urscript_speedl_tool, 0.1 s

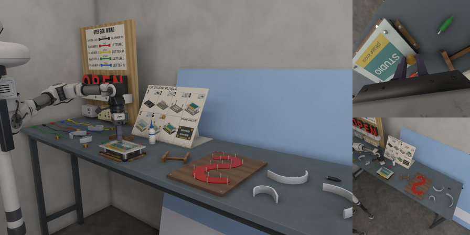R -276 351 1243, 1 100 0, -37 0 93, 24. Base. Camera 406, 0 21 98, 100 2 0

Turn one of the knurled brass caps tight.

speedl(in_tool([0.000, 0.000, 0.000, 0.00, 0.01, 2.19]), a=5)
rq_move(220)
set_base([0.000, 0.000, 0.00])
